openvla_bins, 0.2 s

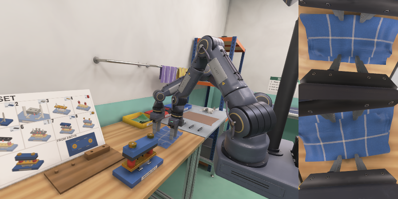R 45 196 975, -6 98 18, -53 12 -84, 41. L 142 218 917, -12 97 22, 53 -13 84, 44. Base. Camera 406, 9 -97 -20

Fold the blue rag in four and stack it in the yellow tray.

128 128 128 128 128 128 101 128 128 128 128 128 128 101 128 128 128
